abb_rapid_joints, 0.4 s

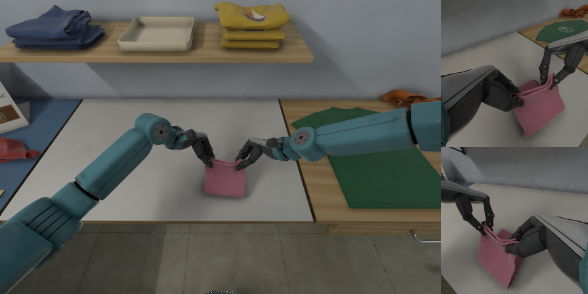R joints 93 30 -132 88 159 -1 -2, 502 -56 86, -27 66 -70, 96 18 -21, 0, tips 14 35 125, 21 49 125, 2 47 125. L joints 43 18 -43 82 53 -66 36, 513 30 87, -33 -48 -81, -94 24 24, 0, tips 15 -34 125, 22 -48 125, 2 -49 126. Torso joints 355. Base. Head 0 50. Camera 130 0 607, 65 0 -76, 0 -100 0
T_ROB_R: MoveAbsJ [93.0,30.2,-131.7,88.0,159.2,-1.0,-1.7], vmax, fine, tool0;
T_ROB_R: g_MoveTo 0.0;
T_ROB_R: Set_thumb [14.3,35.2,125.2];
T_ROB_R: Set_index [20.9,49.1,125.2];
T_ROB_R: Set_middle [2.1,47.3,125.3];
T_ROB_L: MoveAbsJ [43.0,18.3,-42.8,82.2,52.8,-65.7,36.0], vmax, fine, tool0;
T_ROB_L: g_MoveTo 0.0;
T_ROB_L: Set_thumb [14.7,-34.0,125.3];
T_ROB_L: Set_index [22.2,-48.3,125.0];
T_ROB_L: Set_middle [1.9,-48.5,125.6];
Set_torso [354.6];
Set_base [0.0,0.0,0.0];
Set_head [0.0,49.7];

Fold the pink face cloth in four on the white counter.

T_ROB_R: MoveAbsJ [86.5,28.8,-125.2,77.7,148.4,-9.6,7.0], vmax, fine, tool0;
T_ROB_R: Set_thumb [18.1,65.5,112.3];
T_ROB_R: Set_index [18.9,29.6,115.5];
T_ROB_R: Set_middle [4.7,38.7,120.7];
T_ROB_L: MoveAbsJ [46.5,14.4,-42.8,70.4,55.6,-64.6,30.7], vmax, fine, tool0;
T_ROB_L: Set_thumb [18.1,-65.4,112.1];
T_ROB_L: Set_index [18.2,-30.0,115.9];
T_ROB_L: Set_middle [4.6,-39.2,119.9];
Set_base [0.0,0.1,0.0];
Set_head [-0.1,49.5];
